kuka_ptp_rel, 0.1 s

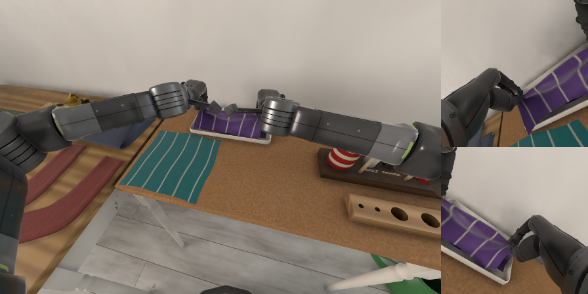R joints 100 20 -92 93 27 -70 84, 672 -3 95, 44 6 -90, 90 3 44, 0, tips 14 35 123, 22 46 124, 6 53 122, -10 43 56, -22 42 51. L joints 102 47 -91 103 -149 60 -112, 673 197 108, 44 7 -90, -90 8 -43, 0, tips 19 -39 124, 28 -50 126, 5 -41 122, -10 -43 56, -22 -42 51. Torso joints 157. Base. Head 12 36. Camera 183 19 453, 66 16 -73, 20 -98 -4

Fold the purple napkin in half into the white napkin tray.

R: PTP_REL {A1 -0.33, A2 -0.08, A3 -0.30, A4 -0.68, A5 -0.76, A6 0.87, A7 -0.21}
L: PTP_REL {A1 -0.73, A2 -0.31, A3 0.04, A4 -0.29, A5 -1.40, A6 0.05, A7 1.20}
